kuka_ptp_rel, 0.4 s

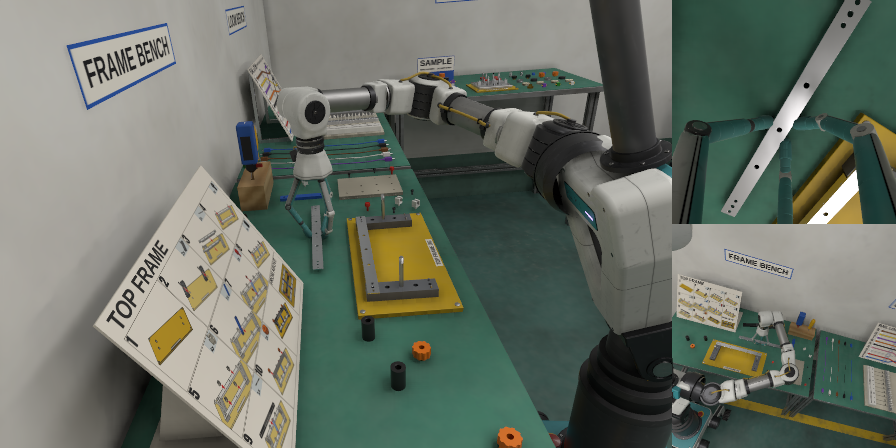R joints 122 59 -95 96 -83 96 28, 601 -283 1, 0 0 -100, -99 -14 0, 24, tips 0 -21 199, 15 10 198, -14 10 198. Torso joints 131. Base. Camera 444 651 510, 11 -88 -46, -99 -9 -7

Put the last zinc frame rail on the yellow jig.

PTP_REL {A1 0.34, A2 -0.24, A3 0.22, A4 -0.36, A5 0.23, A6 0.51, A7 -0.07}
GRIP(9.1)
SET_index({index_x 1.2, index_y -0.6, index_z 1.2})
SET_middle({middle_x -0.5, middle_y -1.4, middle_z -0.8})
